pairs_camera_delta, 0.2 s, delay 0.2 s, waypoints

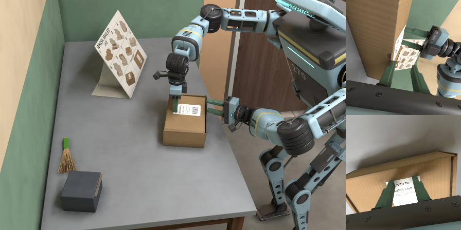R 11 -38 1667, -3 80 60, 7 -59 80, 40. L 155 -39 1648, -88 -23 42, -7 -80 -59, 35. Base. Camera 1062, 2 -80 -60

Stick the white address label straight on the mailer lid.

R: position x=+0 y=+5 z=+4 rotation rx=+0.0 ry=-0.4 rz=-0.6 grip=-1 | L: position x=+18 y=+7 z=+12 rotation rx=+0.1 ry=+0.2 rz=-0.9 grip=+9 | base forward=+0 left=+0 turn_left=+0.0
